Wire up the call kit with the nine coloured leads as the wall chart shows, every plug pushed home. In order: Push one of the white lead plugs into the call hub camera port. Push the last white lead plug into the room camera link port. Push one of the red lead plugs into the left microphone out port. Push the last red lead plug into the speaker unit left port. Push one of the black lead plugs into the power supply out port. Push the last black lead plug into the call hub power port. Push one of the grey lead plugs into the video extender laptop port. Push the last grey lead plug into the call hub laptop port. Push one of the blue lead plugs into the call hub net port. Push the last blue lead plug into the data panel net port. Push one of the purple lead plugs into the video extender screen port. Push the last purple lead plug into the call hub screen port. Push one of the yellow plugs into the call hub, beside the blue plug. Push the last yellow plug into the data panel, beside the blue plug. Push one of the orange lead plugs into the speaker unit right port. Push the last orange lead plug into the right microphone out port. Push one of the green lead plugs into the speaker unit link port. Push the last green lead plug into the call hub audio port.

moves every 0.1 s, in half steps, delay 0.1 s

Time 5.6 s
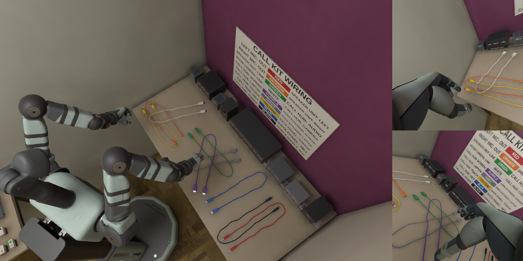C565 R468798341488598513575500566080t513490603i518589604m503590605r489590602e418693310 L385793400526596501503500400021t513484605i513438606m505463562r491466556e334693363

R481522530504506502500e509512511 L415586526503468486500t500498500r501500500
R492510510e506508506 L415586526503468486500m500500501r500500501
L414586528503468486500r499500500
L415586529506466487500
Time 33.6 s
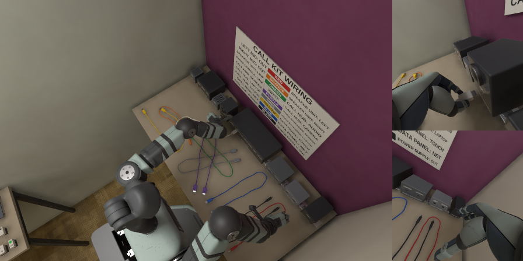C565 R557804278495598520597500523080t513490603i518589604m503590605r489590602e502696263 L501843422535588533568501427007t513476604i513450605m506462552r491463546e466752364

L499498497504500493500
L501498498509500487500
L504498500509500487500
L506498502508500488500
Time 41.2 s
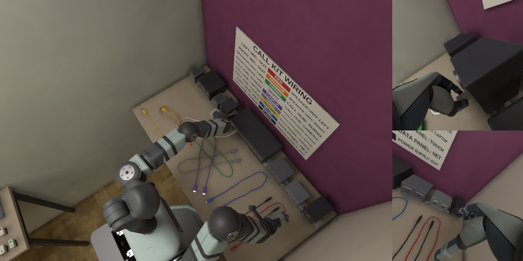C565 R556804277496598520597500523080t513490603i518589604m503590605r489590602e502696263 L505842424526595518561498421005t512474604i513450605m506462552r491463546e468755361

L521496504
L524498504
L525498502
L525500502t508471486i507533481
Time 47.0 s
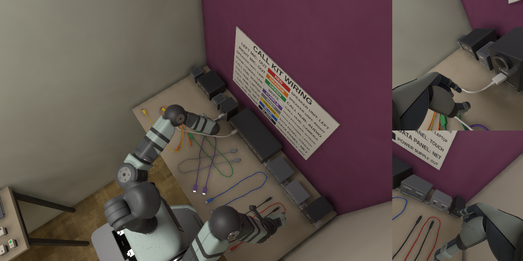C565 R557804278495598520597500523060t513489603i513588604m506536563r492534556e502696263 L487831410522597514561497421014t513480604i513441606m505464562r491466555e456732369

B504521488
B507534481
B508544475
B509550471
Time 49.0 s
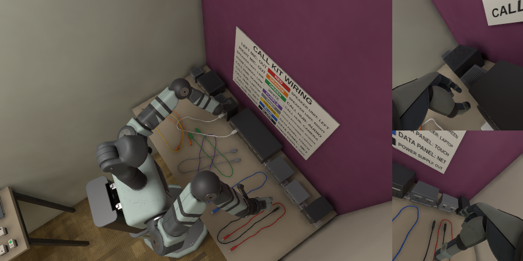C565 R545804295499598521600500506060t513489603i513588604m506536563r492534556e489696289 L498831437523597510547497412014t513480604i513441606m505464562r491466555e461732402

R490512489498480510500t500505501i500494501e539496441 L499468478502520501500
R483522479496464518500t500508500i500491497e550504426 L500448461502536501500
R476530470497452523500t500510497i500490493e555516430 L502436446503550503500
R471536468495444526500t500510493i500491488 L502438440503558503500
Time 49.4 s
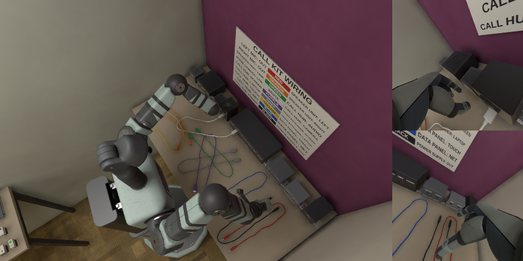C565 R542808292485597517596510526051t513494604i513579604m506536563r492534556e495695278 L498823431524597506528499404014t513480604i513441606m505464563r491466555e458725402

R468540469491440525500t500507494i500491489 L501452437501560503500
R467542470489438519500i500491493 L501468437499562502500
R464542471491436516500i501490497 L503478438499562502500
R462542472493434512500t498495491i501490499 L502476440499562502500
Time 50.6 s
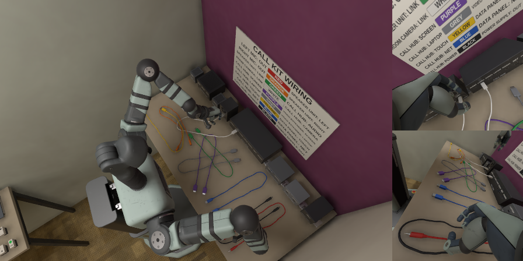C565 R518834270473594478485519597016t514518590i514558591m506536563r492534556e518721267 L500804398514598485427500431014t513480604i513441606m505464563r491466555e432705407

R469536471524448510500t499500500i500498500
R475530478518460508500t500505499i501494498m500500498r500500498
R482520486513474506500t500502500i500501500m499500500r500501500
R490510493506486502500t501502500i500502500r500500501
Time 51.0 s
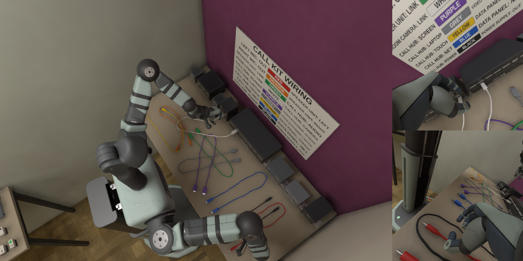C565 R512842265474595484451502587013t513520590i515555591m506536562r492534555e522733264 L500804398514598485428500431014t513480604i513441606m505464563r491466555e432705407

R496502498502496501500m500500501r500500501
hold
hold
hold
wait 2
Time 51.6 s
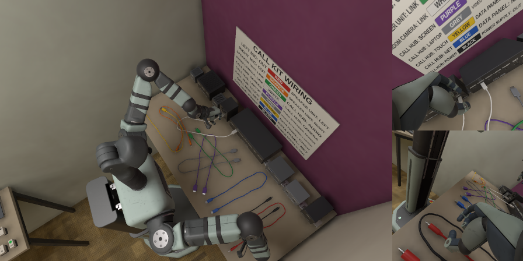C565 R512842264474595484448500586013t514521590i514558591m505536562r492534556e523736264 L500804398514598485428500431014t513480604i513441606m505464563r491466555e432705407

hold
R497498501
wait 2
R498500499
R493506495
R485518489500502500500
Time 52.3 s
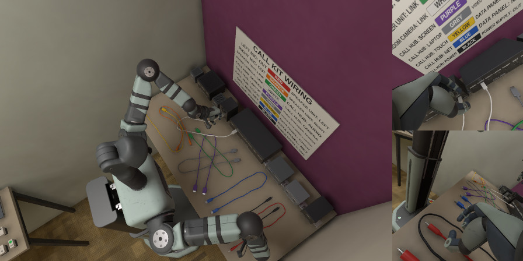C565 R512842265474595484448500586013t514521590i514558591m505536562r492534556e523736264 L500804398514598485428500431014t513480604i513441606m505464563r491466555e432705407

R478534481500504500500
R473546477500504500500
R476544479500504500500
R488532488
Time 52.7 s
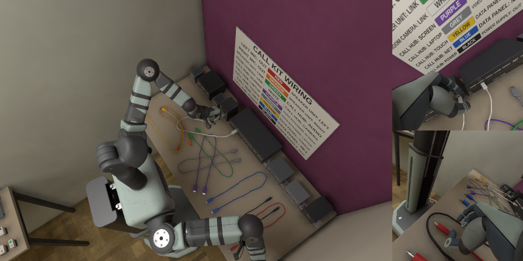C565 R508849261473595485450500587013t514521590i514558591m505536562r492534556e524742262 L500804398514598485428500431014t513480604i513441606m505464563r491466555e432705407

R494518498
hold
hold
hold
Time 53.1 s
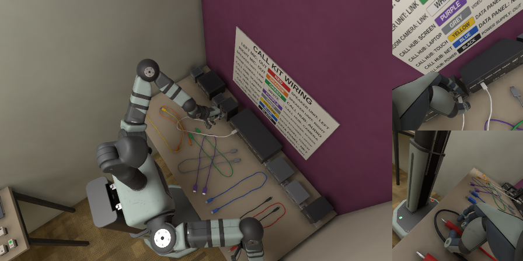C565 R506854260473595485451500587013t514521590i514558591m505536562r492534556e524747261 L500804398514598485428500431014t513480604i513441606m505464563r491466555e432705407

hold
R499502497
R498506499
R496508498
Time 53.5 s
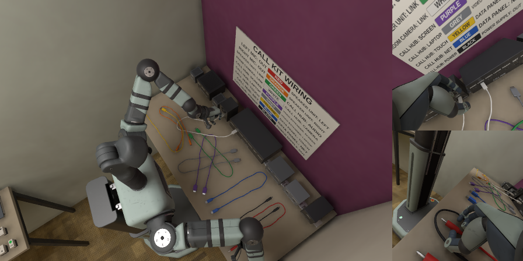C565 R506854260473595485451500587013t514521590i514558591m505536562r492534556e524747260 L500804398514598485428500431014t513480604i513441606m505464563r491466555e432705407

R496510498
R498510499
R500510500
R498498499
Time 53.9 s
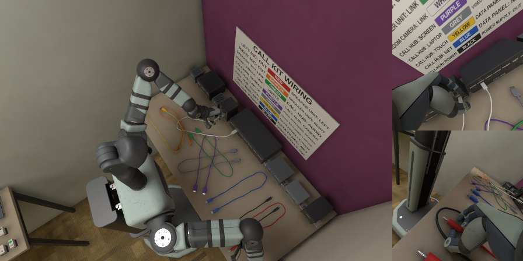C565 R506856260473595485451500587013t515521590i514558591m505536562r492534556e524749260 L500804398514598485428500431014t513480604i513441606m505464563r491466555e432705407

hold
Rt499500501
Rt499500501
hold
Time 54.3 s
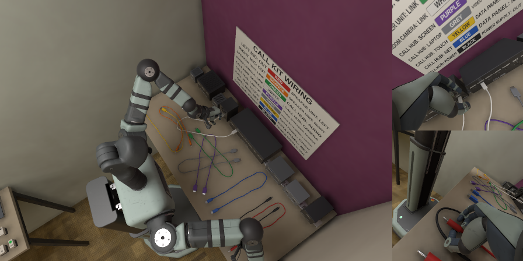C565 R506856260473595485451500587013t515521591i514558591m505536562r492534556e524748260 L500804398514598485428500431014t513480604i513441606m505464563r491466555e432705407

hold
Rt500502500i500498500
Rt500505500i500496501
R500498500i500496501
Ri501495501
Ri501495500
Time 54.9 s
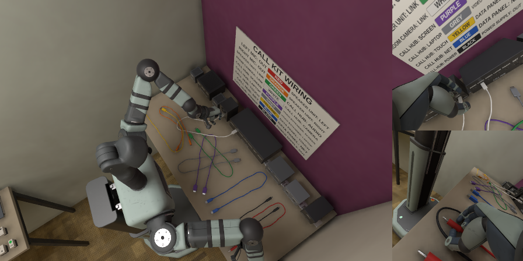C565 R506856260473595485451500587009t515524591i514555592m505536562r492534556e524748260 L500804398514598485428500431014t513480604i513441606m505464563r491466555e432705407

Rt500502500i501494500
Ri501494500
Rt500503500i500494500
Rt500499499i500498499
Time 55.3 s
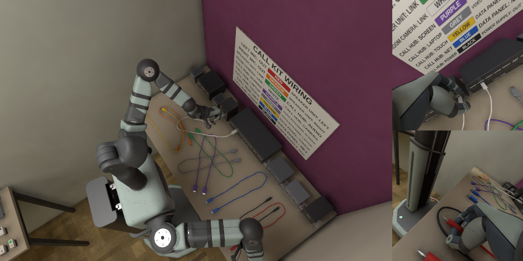C565 R506856260473595485451500587003t515526591i516549592m505536562r492534556e524748260 L500804398514598485428500431014t513480604i513441606m505464563r491466555e432705407

Rt500507496i501492495m500500498r500500498
Rt501514493i503487491m500500497
Rt502517491i504484489r500500497
Rm500500497
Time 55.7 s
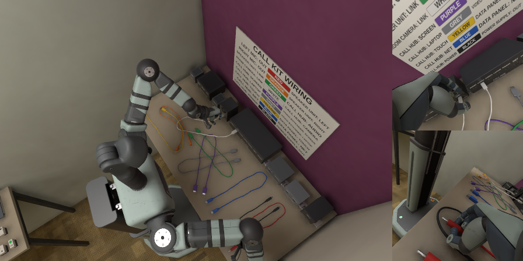C565 R506856260473595485451500587001t514527590i516546591m505536561r492534554e524748260 L500804398514598485428500431014t513480604i513441606m505464563r491466555e432705407

Ri503485491m500500497r500500498
Rr500500498
Ri503485490m500500497r500500498
hold
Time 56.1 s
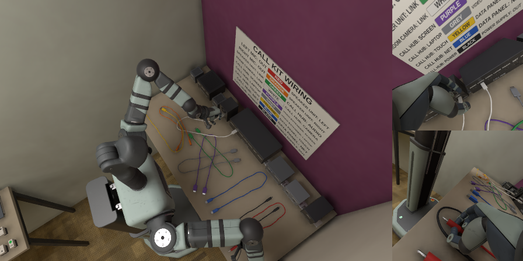C565 R506856260473595485451500587001t515528590i516546592m506536557r492534552e524748260 L500804398514598485428500431014t513480604i513441606m505464563r491466555e432705407

Rm500500497r500500498
hold
hold
R497492501m500501499r500501498
R499482502
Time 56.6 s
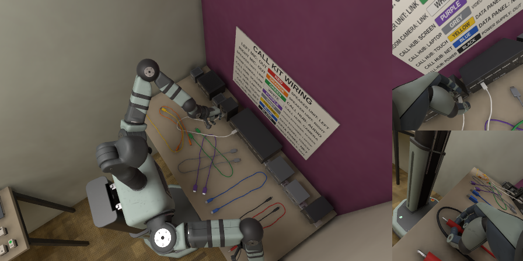C565 R506856260473595485451500587001t515528590i516546592m506536554r492534549e524748260 L500804398514598485428500431014t513480604i513441606m505464563r491466555e432705407

R503460508
R510438517499502502500
R524416530496506505500m500501499r500501499
R534402541494508508500
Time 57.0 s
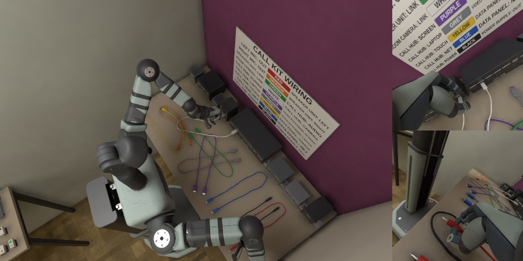C565 R508848262472595485452500588001t515528590i516546592m506537553r492535548e524740262 L500804398514598485428500431014t513480604i513441606m505464563r491466555e432705407

R541398551495510511500
R544400554494512513500
R547398553494512513500
R547398553495512511500
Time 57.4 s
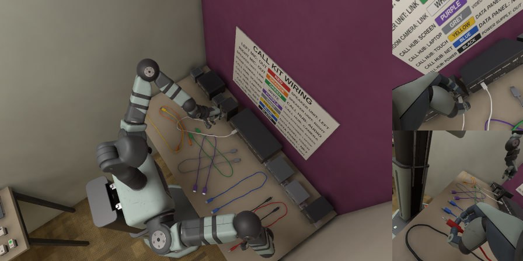C565 R516826273464592484458500591001t515528590i516546592m506538552r492536547e520723263 L500804398514598485428500431014t513480604i513441606m505464563r491466555e432705407

R546398550495512511500
R544396550495512511500
R544394550495512511500
R542396549497512512500
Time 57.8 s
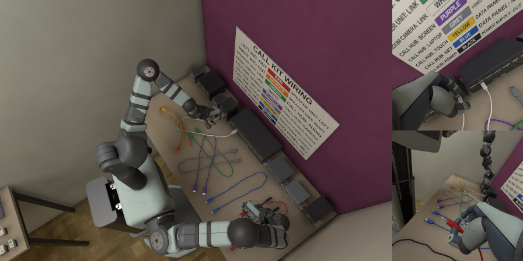C565 R527804284455588484467500594001t515528590i516546592m506538552r492536547e516714256 L500804398514598485428500431014t513480604i513441606m505464563r491466555e432705407

R538398547498512510500
R529404548498512510500
R504422556499514508500
R473450562498516506500
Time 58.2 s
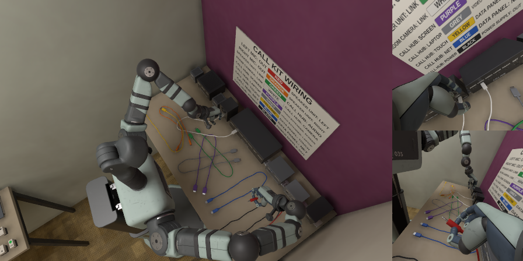C565 R535781295447584486474500597001t515528590i516546592m506538552r492536547e515715246 L500804398514598485428500431014t513480604i513441606m505464563r491466555e432705407

R441490566500516500500
R423526560502516496500
R424560545502512490500
R434586532502510486500
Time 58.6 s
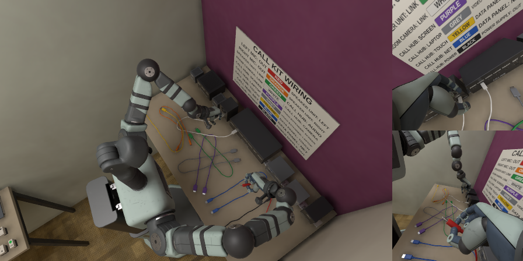C565 R525778309445583492486500599001t515528590i516546592m506538552r492536547e510705253 L500804398514598485428500431014t513480604i513441606m505464563r491466555e432705407

R439600526503510484500
R439606524503508484500
R439606524503508484500
R442606523503508484500
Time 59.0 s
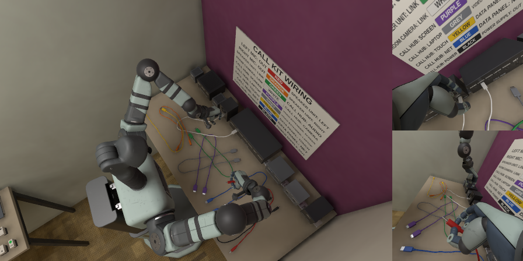C565 R512799316454589496493501600001t515528590i516546592m506538552r492536547e507703268 L500804398514598485428500431014t513480604i513441606m505464563r491466555e432705407

R449608522502506486500
R455612522501504487500
R463614521502502490500
R470614520501500492500
